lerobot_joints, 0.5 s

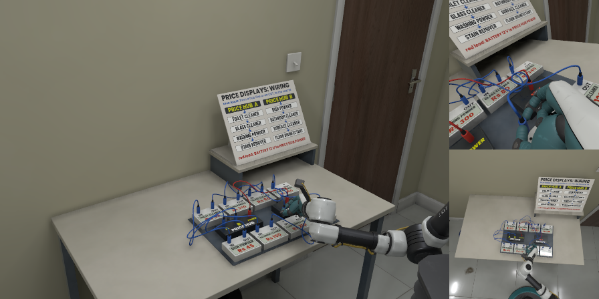R joints 6 22 96 -33 -78 133, 474 -502 78, 70 -29 -65, -37 -93 2, 2, tips 18 34 106, 19 57 108, 7 45 63, -10 43 56, -22 41 51. Torso joints 350. Base. Camera 563 781 899, 8 -90 -42, -99 -10 2
{"j1.pos": 5.8, "j2.pos": 22.5, "j3.pos": 96.4, "j4.pos": -33.3, "j5.pos": -77.6, "j6.pos": 132.8, "grip.pos": 2, "thumb_x.pos": 18.5, "thumb_y.pos": 34.1, "thumb_z.pos": 106.3, "index_x.pos": 19.1, "index_y.pos": 57.1, "index_z.pos": 107.5, "middle_x.pos": 6.8, "middle_y.pos": 44.9, "middle_z.pos": 62.8, "ring_x.pos": -10.1, "ring_y.pos": 43.2, "ring_z.pos": 55.6, "little_x.pos": -21.8, "little_y.pos": 41.3, "little_z.pos": 51.1, "t1.pos": 350.3, "forward.pos": 0.0, "left.pos": 0.0, "turn_left.pos": 0.0}

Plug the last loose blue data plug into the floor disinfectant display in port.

{"j1.pos": 5.2, "j2.pos": 22.0, "j3.pos": 94.3, "j4.pos": -34.7, "j5.pos": -75.4, "j6.pos": 134.4, "grip.pos": 0, "thumb_x.pos": 18.9, "thumb_y.pos": 39.2, "thumb_z.pos": 104.3, "index_x.pos": 20.0, "index_y.pos": 51.3, "index_z.pos": 103.9, "middle_x.pos": 6.8, "middle_y.pos": 44.5, "middle_z.pos": 62.8, "ring_x.pos": -10.2, "ring_y.pos": 43.6, "ring_z.pos": 55.3, "little_x.pos": -21.2, "little_y.pos": 40.8, "little_z.pos": 51.8, "t1.pos": 350.3, "forward.pos": -0.1, "left.pos": 0.1, "turn_left.pos": 0.0}
